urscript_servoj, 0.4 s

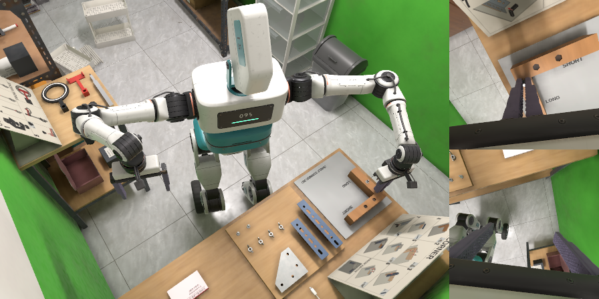R joints 147 70 -113 104 -63 115 -143, 349 -380 296, 0 0 -100, 0 -100 0, 128. L joints 118 78 -120 94 95 -87 23, 421 487 78, 0 0 -100, 15 -99 0, 6. Torso joints 275. Base. Camera 880 -246 1312, -52 12 -84, 22 98 1
servoj([2.5652, 1.2204, -1.9719, 1.8233, -1.1048, 2.0088, -2.5012]) # right
rq_move(0) # right
servoj([2.0554, 1.3659, -2.0863, 1.6393, 1.6622, -1.5243, 0.3931]) # left
rq_move(243) # left
set_torso([0.275])
set_base([0.000, 0.000, 0.0000])

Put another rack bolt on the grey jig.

servoj([2.0396, 1.3656, -2.0899, 1.6397, 1.6583, -1.5058, 0.3934]) # left
rq_move(255) # left
set_base([0.000, 0.000, 0.0004])
